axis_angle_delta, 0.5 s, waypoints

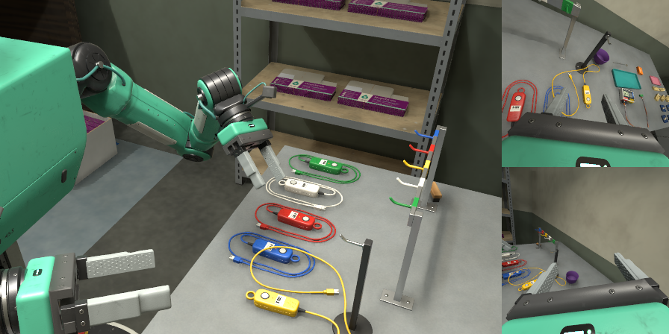R 533 -242 410, 78 62 -7, 58 -69 43, 110. L 514 218 222, 66 -41 -63, -27 -91 32, 66. Camera 758 -552 805, -28 77 -57, 94 35 1

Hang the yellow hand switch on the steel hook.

right position: 0.0 -0.1 0.0; rotation: 0.17 -0.84 0.51 0.1
left position: 2.3 -12.0 -14.9; rotation: 0.65 0.68 0.35 33.2; gripper: 6.2
